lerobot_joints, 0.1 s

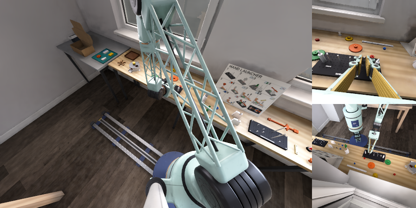R joints -27 58 134 -127 65 11, 737 88 72, 72 -44 -53, -52 -85 0, 14. Torso joints 149. Base. Camera 49 214 804, 54 3 -84, 5 -100 0
{"j1.pos": -27.2, "j2.pos": 58.2, "j3.pos": 133.9, "j4.pos": -126.7, "j5.pos": 64.7, "j6.pos": 11.4, "grip.pos": 8, "t1.pos": 148.8, "forward.pos": 0.0, "left.pos": 0.0, "turn_left.pos": 0.0}

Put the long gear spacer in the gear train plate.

{"j1.pos": -27.0, "j2.pos": 60.1, "j3.pos": 133.3, "j4.pos": -127.6, "j5.pos": 65.4, "j6.pos": 12.6, "grip.pos": 0, "t1.pos": 148.8, "forward.pos": 0.1, "left.pos": 0.1, "turn_left.pos": 0.0}
